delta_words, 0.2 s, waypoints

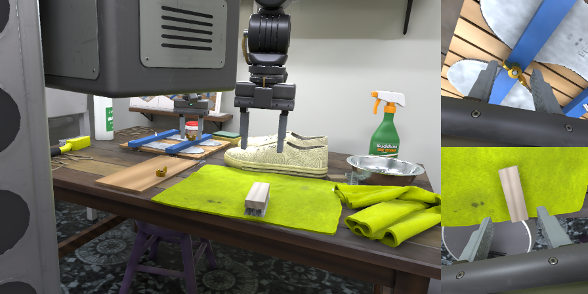R 89 156 676, 0 100 0, 97 0 -24, 60. L -88 242 1138, 0 100 0, -99 0 11, 46. Base. Camera 291, 1 24 97, 100 -4 0

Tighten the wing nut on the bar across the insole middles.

R right 0 L right 0 close 40 B500500500
